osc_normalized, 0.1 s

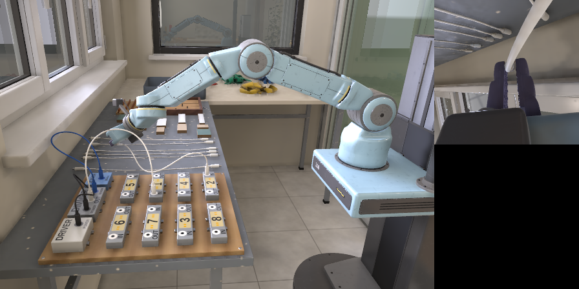R 856 -82 97, 64 -37 -67, 49 87 0, 10. Camera 642 968 500, -10 -92 -37, -99 10 2

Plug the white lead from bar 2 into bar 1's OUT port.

[-0.034, 0.026, 0.076, 0.057, 0.083, -0.054, 1.00]
